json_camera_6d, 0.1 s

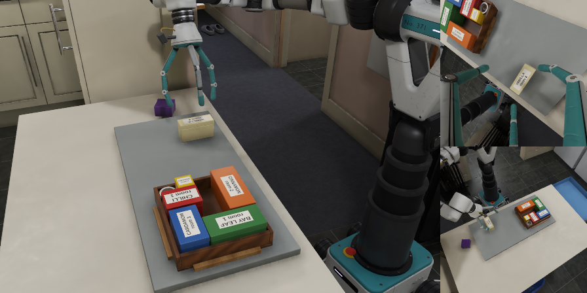R -69 -126 1107, 13 97 20, -29 -16 94, 127, tips 0 -70 199, 60 35 200, -60 35 200. Base. Camera 645, -1 -83 -55
{"arm": {"position": [-0.069, -0.126, 1.107], "rotation": [-0.948, 0.181, -0.261, -0.290, -0.158, 0.944], "gripper": 0.127, "thumb": [0.000, -0.070, 0.199], "index": [0.060, 0.035, 0.200], "middle": [-0.060, 0.035, 0.200]}, "base": [0.000, 0.000, 0.000]}

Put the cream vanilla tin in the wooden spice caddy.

{"arm": {"position": [-0.068, -0.122, 1.107], "rotation": [-0.948, 0.180, -0.261, -0.290, -0.158, 0.944], "gripper": 0.127, "thumb": [0.000, -0.070, 0.199], "index": [0.061, 0.035, 0.200], "middle": [-0.061, 0.035, 0.200]}, "base": [0.000, 0.000, 0.000]}
